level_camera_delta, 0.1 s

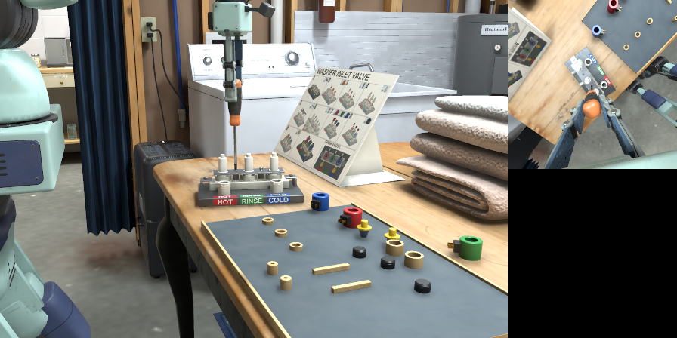R -44 111 1111, 0 100 0, -24 0 -97, 32. Camera 1112, 0 25 97, 100 0 0

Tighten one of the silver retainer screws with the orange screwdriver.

R500505500500547500468
